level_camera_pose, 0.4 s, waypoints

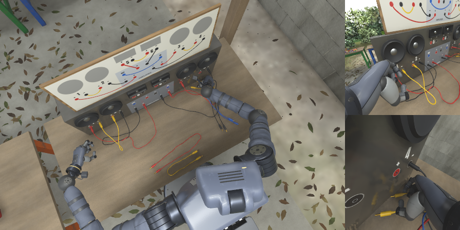R 189 1311 620, -31 92 25, 63 0 77, 12, tips 17 28 107, 17 66 108, 6 44 74, -10 40 66, -21 39 59. L -422 1150 156, 43 81 40, 26 31 -91, 12, tips 17 -28 106, 17 -66 108, 7 -44 74, -10 -40 66, -21 -39 60. Base. Camera 1355, 0 96 29, 100 0 0
R547828405469592525563500577012t500500500i500500500m500500500r500500500l500500500 L395788289543581540526531409012t500500500i500500500m500500500r500500500l500500500 B500500500

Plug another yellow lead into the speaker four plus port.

R548829406469591526563500577012t501500500i500499500r500500501l501500500 L395788289543581540526531409011l501500500
